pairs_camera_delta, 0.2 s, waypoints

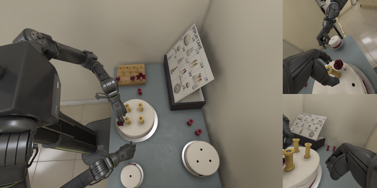R -57 266 740, 23 -14 96, 92 -27 -27, 0, tips 18 37 68, 15 41 105, 5 37 62, -8 34 56, -19 32 50. L -124 126 788, 6 51 86, -41 -77 48, 50, tips 13 -8 105, 20 -70 105, 5 -71 105, -8 -34 56, -18 -33 50. Base. Camera 953, -7 -46 -89

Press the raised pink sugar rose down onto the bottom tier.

R: position x=-36 y=-66 z=+18 rotation rx=-8.3 ry=-2.7 rz=-12.3 thumb thumb_x=+0 thumb_y=+0 thumb_z=+0 index index_x=+0 index_y=+0 index_z=+0 middle middle_x=+0 middle_y=+0 middle_z=+0 ring ring_x=+0 ring_y=+0 ring_z=+0 little little_x=+0 little_y=+0 little_z=+0 | L: position x=+2 y=-83 z=+44 rotation rx=-4.5 ry=-10.6 rz=-15.8 grip=+1 thumb thumb_x=+0 thumb_y=+0 thumb_z=+0 index index_x=+0 index_y=+0 index_z=+0 middle middle_x=+0 middle_y=+0 middle_z=+0 ring ring_x=+0 ring_y=+0 ring_z=+0 little little_x=+0 little_y=+0 little_z=+0 | base forward=+0 left=+0 turn_left=+0.0
